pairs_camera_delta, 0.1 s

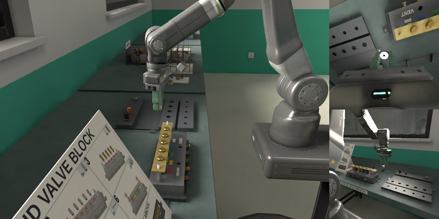R -22 -15 977, 0 92 40, -30 38 -87, 24. Base. Camera 1316, -1 -92 -40

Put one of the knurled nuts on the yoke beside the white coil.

position x=+21 y=+14 z=-41 rotation rx=+0.1 ry=+6.9 rz=+2.9 grip=-24 | base forward=+0 left=+0 turn_left=+0.0
